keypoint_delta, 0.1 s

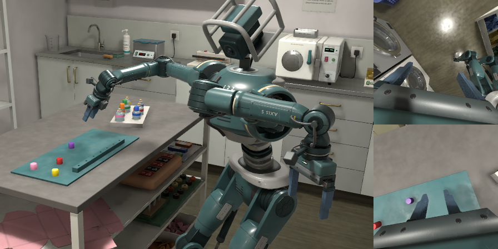R -403 589 1813, -45 86 22, 43 -1 90, 39. L 312 503 943, 0 100 0, -39 0 92, 110. Base. Camera 706, 1 32 95, 100 -4 0

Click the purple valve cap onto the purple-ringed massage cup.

R478507462499499485488499490 B500500500
